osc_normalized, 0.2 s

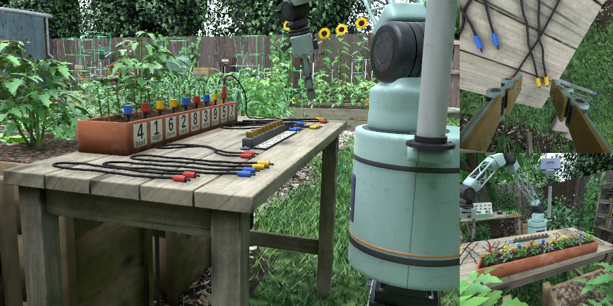R 413 -764 125, -16 -23 -96, 28 -94 18, 58. Camera 20 1204 228, 35 -92 -18, -93 -36 1

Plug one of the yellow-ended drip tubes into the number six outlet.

[-0.093, -0.102, -0.088, -0.020, 0.217, 0.073, 0.34]
